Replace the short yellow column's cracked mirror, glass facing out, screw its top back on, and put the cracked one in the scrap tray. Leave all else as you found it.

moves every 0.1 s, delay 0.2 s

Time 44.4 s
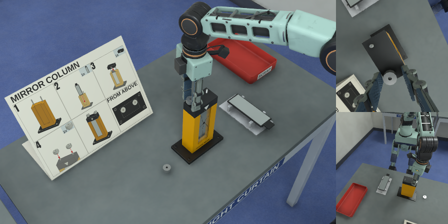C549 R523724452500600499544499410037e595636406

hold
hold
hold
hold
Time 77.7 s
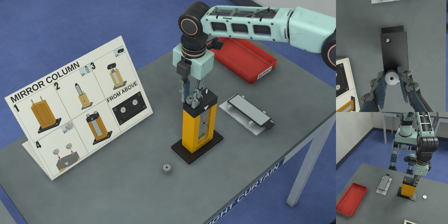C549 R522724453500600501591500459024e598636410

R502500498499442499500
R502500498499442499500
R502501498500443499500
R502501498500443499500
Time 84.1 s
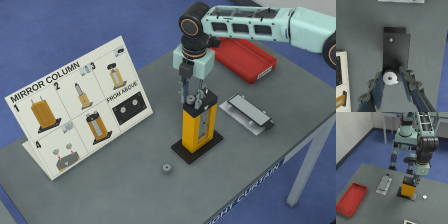C549 R523724452500600500575500433033e597636408

R501500500500486500500
R502500498500466499500
R502500497500451499500
R501500496500444499500
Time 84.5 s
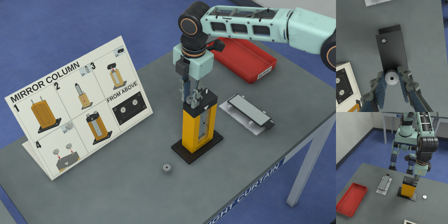C549 R522724453500600500576500435024e597636409

R503500497500442499500
R503500498500442499500
R503500499499441498500e507503514
R502500500500442498500
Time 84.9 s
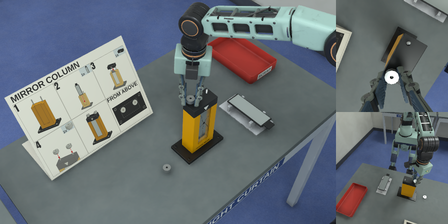C549 R522724452499600501600501508025e599635412

R501500502500442499500
R500500501500442499500
R500500500500442499500
R500500500500442500500
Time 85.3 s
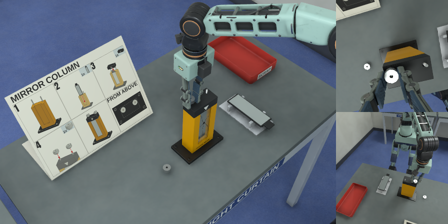C549 R523724452500600500559500581024e602637417

R499500499500443500500
R499500498500443499500
R499500498500443499500
R500500497500443499500
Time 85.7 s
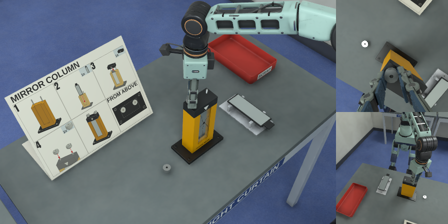C549 R523724453500600500480500598025e604638421

R500500496500442500500
R500500496500442499500e505506511
R502500496500442499500
R503500497499442499500
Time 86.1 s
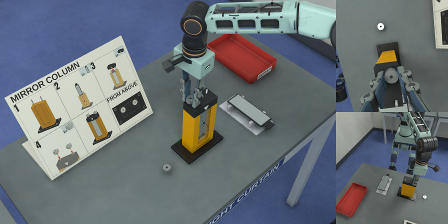C549 R522724453499600500414499552025e605640425

R503500498499444498500
R503501499500443498500
R503501500500445499500
R502500500500458499500
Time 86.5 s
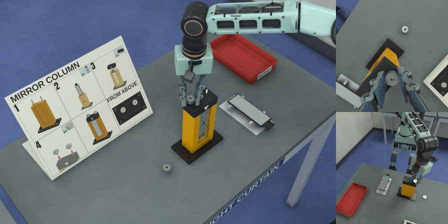C549 R522724452500600500405500470025e607643428

R502500501500473499500
R501500501500487499500
hold
hold
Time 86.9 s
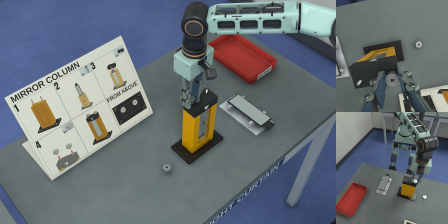C549 R522724452500600499433499426024e607644430

R501499500
R501497500
hold
R501496500
hold
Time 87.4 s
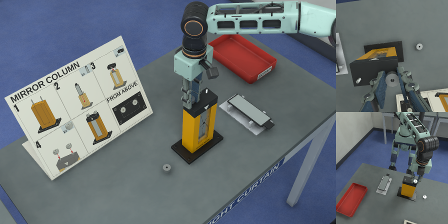C549 R522724452500600499434500425024e607644430

hold
hold
hold
R500491497500501500500
R499484490500504500500
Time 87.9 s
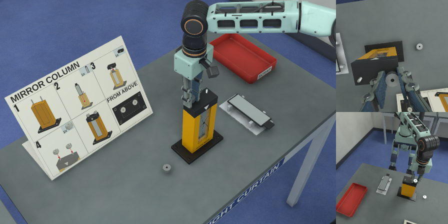C549 R522723452500600500434500425024e607644430

R496487473500512500500
R493496457500520500500
R491501449500525500500
R492503447500527501500
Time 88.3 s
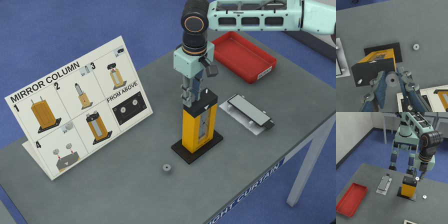C549 R521719445500600500425500434024e606639425

R492512450500529501500e494492483
R492524456500530500500
R494539471499528500500
R497548485499526501500
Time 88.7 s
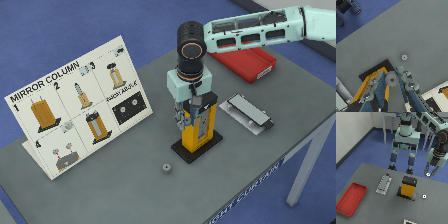C549 R518722423500600500405500469024e603636417

R499553495500523501500
R499553499500521501500
R499554500500520501500
R500554501500520501500
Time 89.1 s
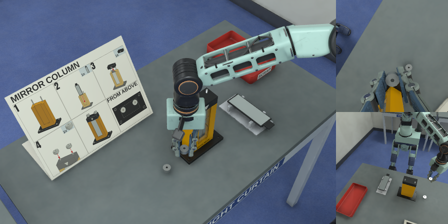C549 R517744416501600500400501507024e597642416

R500554501500520501500
R500552501500519501500
R499543500501515501500
R499532500501509500500
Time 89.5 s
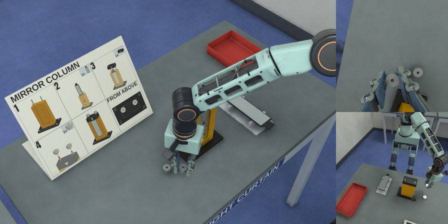C549 R517767417500600499407501536024e591652416

R500521500500504500500
R500515501
R501509501
hold
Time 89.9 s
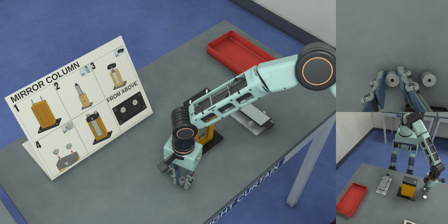C549 R516779416500600499412500547024e588657416

R501509501501500500500
hold
hold
R499501500500500500500
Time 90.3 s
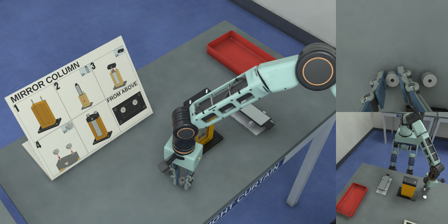C549 R516779416500600499412500547024e588657416

hold
hold
hold
R500500500
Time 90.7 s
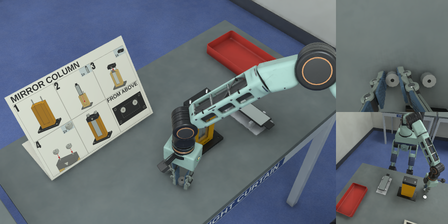C549 R516779416500600499412500547024e588657416

hold
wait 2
R500500500500500500518
hold
hold
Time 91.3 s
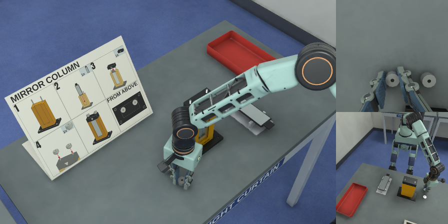C549 R516779416500600499412500547026e588657416

hold
R500501500
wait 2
R501496500
R502488500501501500504
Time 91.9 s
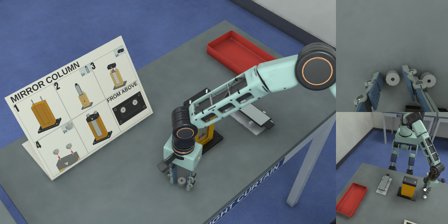C549 R516779416500600499412500547042e588657416

R501472500501504500500
R500458500500509500515
R500450500500519500500
R501448500500528500519
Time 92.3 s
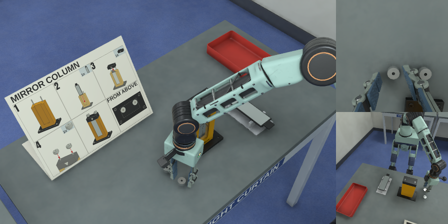C549 R516768416500600500415500553052e591650414

R500446499499533500500
R501447499499534500520
R500448499500533500500
R501449500500533500519
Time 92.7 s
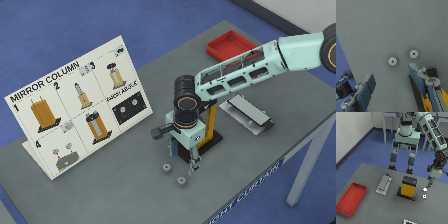C549 R517745417499600500448500585076e597637409

R502452506500534500500
R505458513500534500514
R508468522499535500500
R511478531499534500507
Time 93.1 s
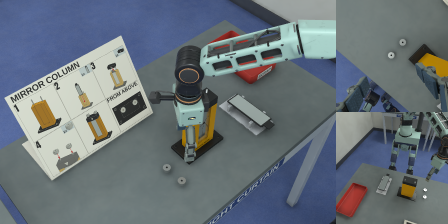C549 R518725419499600501496499600101e601628403

R514490542500532500500
R516498547500530499503
R517503550500529500500
R517506548500527500503
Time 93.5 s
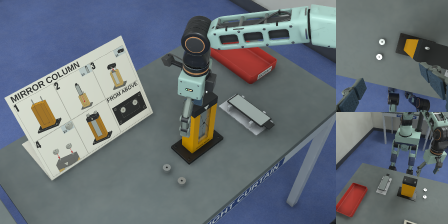C549 R524719439500600500549500587111e604627406

R515511542500523500500
R511517534500519500500
R506524519501510500500
R502525507501503500500
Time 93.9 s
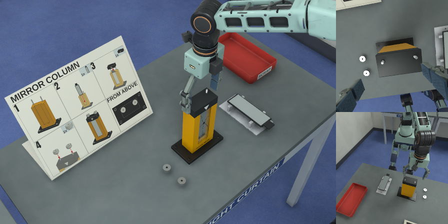C549 R530723454500600500573500568114e605631413

R500523501
R500519500
R500512500
hold
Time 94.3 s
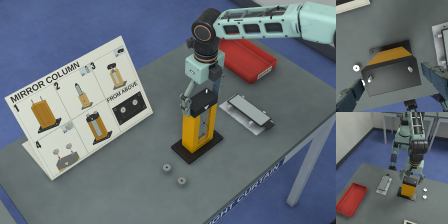C549 R531733456500600500575500566114e603634415

hold
hold
R500500500500500500472
hold
hold
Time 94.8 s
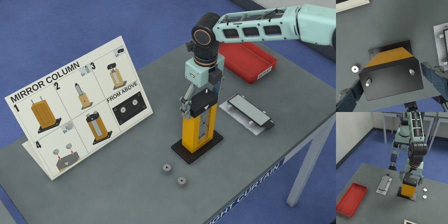C549 R531734456500600500575500567114e603634415

hold
hold
hold
hold
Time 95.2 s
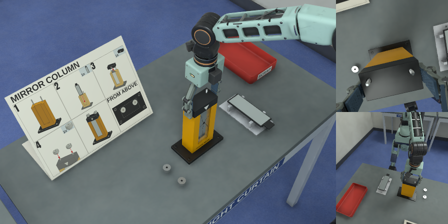C549 R531734456500600500575500566096e603634415

hold
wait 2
R500491500
R500481499
R500469499
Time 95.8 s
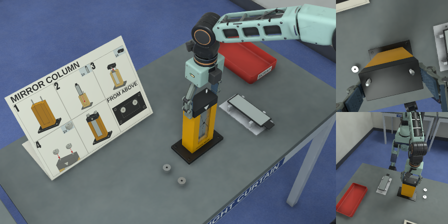C549 R531734456500600500575500566096e603634415

R501457499
R501445499
R504464496
R513486487
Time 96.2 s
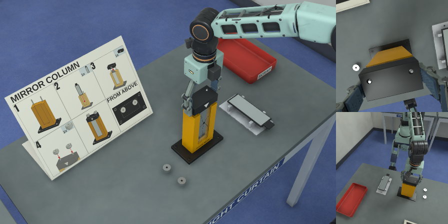C549 R531723456499600501575500566096e606630413

R528493475
R538499467500501500500e533468482
R539507466
R535519470
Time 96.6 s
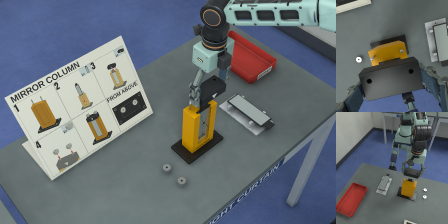C549 R539716449499600501575500566095e616619406

R528531475
R517543485
R506550495
R500552500
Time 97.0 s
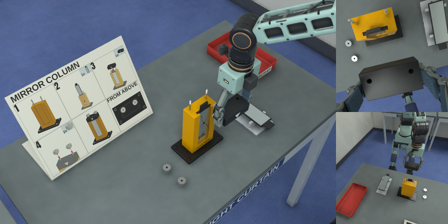C549 R553729436500600501575500566095e621614402

R500553500
R500553500
R500553500
R499553501500500501500
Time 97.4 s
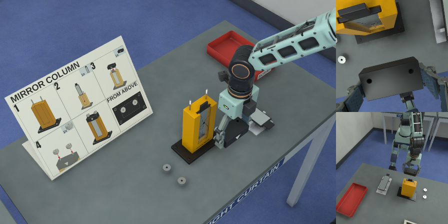C549 R553752436501600500575500566095e612622408

R499549501
R500541501
R500531500
R500521500
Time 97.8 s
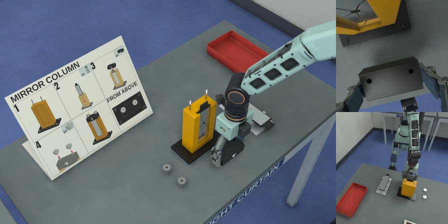C549 R553772436500600499575500566095e603634414

R500513500
R500506500
hold
hold
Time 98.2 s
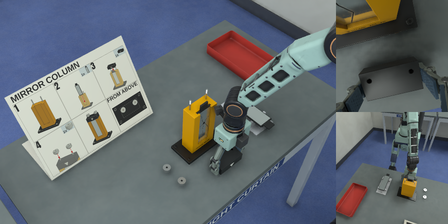C549 R553780436500600500575500566095e600638415

R500500500
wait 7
R500500500500500500518
hold
hold
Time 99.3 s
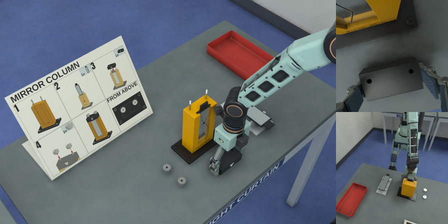C549 R553780436500600500575501566095e600638415

hold
hold
hold
hold
